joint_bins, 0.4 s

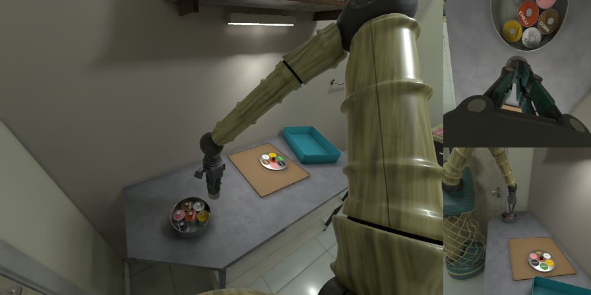R joints 140 28 25 126 -64 -42 -35, 592 -179 162, 1 0 -100, 99 10 1, 9. Torso joints 653. Base. Camera 132 -33 718, 76 -30 -58, -37 -93 0

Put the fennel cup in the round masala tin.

128 96 144 146 126 147 171 0 128 128 128 128
